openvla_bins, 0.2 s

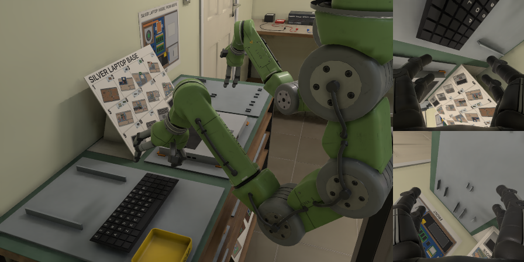R 132 -255 1394, -15 35 92, 8 94 -34, 124, tips 18 -70 147, 18 70 147, -18 70 147, -18 -70 147. L -109 67 911, -39 54 75, -92 -17 -36, 89, tips 19 54 147, 18 -51 147, -18 -51 147, -18 51 147. Base. Camera 1392, -1 -88 -47

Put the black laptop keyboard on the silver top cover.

129 123 132 137 131 121 251 128 128 128 128 128 128 128 128 128 128 128 128 114 152 98 88 164 143 187 128 128 128 128 128 128 128 128 128 128 128 128 128 128 128
